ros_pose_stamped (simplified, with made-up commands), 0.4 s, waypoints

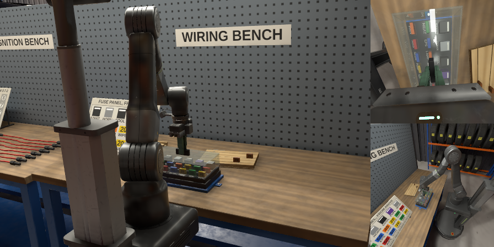R 458 84 129, 0 0 -100, 100 0 0, 11. Base. Camera -820 -650 659, 84 47 -27, 47 -88 -6
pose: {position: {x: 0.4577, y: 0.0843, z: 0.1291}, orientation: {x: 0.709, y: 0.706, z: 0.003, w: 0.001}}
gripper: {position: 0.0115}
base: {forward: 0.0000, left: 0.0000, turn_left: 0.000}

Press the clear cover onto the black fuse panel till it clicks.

pose: {position: {x: 0.4588, y: 0.0828, z: 0.1286}, orientation: {x: 0.708, y: 0.706, z: 0.003, w: 0.001}}
gripper: {position: 0.0001}
base: {forward: -0.0001, left: 0.0002, turn_left: 0.000}
